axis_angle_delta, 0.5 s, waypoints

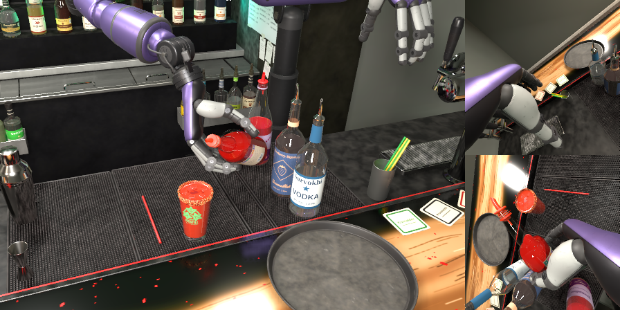R 705 -506 179, 57 74 -36, 18 -54 -82, 82, tips 26 29 218, 36 136 220, 6 140 220, -22 139 213, -48 132 191. L 663 -42 427, 0 0 -100, -100 0 0, 168, tips 26 18 216, 37 -182 218, 7 -183 219, -22 -184 213, -49 -181 180. Camera 1722 -982 865, -77 34 -54, 37 93 5

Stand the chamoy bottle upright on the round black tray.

right position: 10.7 -0.8 5.0; rotation: -0.57 -0.73 0.36 31.6; gripper: 6.7; thumb: 0.2 3.0 -0.5; index: 0.0 -2.0 -0.3; middle: 0.1 -1.4 -0.3; ring: 0.1 -0.5 -0.1; little: 0.0 0.0 0.0
left position: -0.1 0.0 0.0; rotation: -0.58 -0.81 0.08 0.1
